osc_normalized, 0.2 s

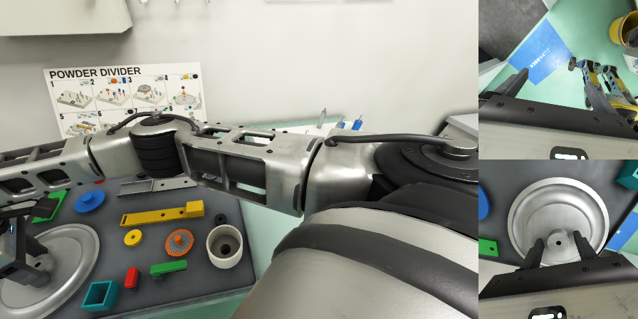R 469 103 30, -1 0 -100, -99 11 1, 58. L 215 440 197, 0 0 -100, 0 -100 0, 110. Base. Head -47 42. Camera 97 -61 423, 51 -55 -67, -73 -68 0

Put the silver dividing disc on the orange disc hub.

[0.000, 0.000, 0.000, 0.000, 0.000, 0.000, 0.52, 0.000, 0.000, 0.000, 0.000, 0.000, 0.000, -1.00, 0.000, 0.000, 0.000, 0.000, 0.000]
